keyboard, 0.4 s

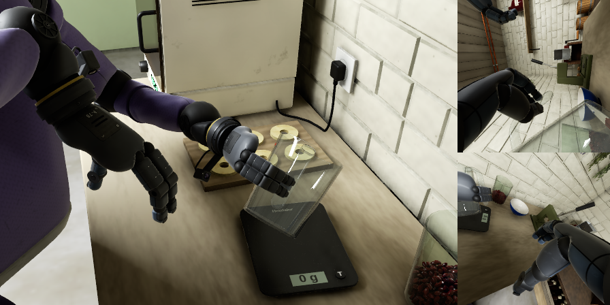R -115 373 464, 0 100 0, 89 0 -46, 83, tips 17 -11 104, 26 92 107, 7 92 107. L 85 456 592, 86 35 -38, 13 58 81, 3, tips 18 -29 105, 26 -47 106, 7 -47 106. Camera 655, 1 56 83, 100 -1 0

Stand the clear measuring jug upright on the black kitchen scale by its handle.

L> d4 f22 s2 i12 q1 l11 x3
